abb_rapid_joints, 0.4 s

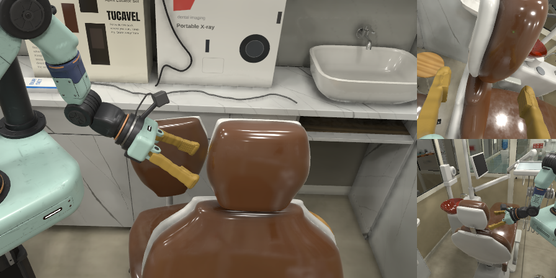R joints -87 33 136 52 -54 -20, 220 337 1172, 66 56 -49, 71 -69 16, 100. Torso joints 950. Camera 618 -46 1678, -53 57 -63, 71 71 5
MoveAbsJ [-86.9,33.3,136.4,51.6,-53.7,-19.9], vmax, fine, tool0;
g_MoveTo 100.0;
Set_torso [950.1];

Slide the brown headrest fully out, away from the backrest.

MoveAbsJ [-81.6,38.8,130.6,46.0,-52.7,-19.4], vmax, fine, tool0;
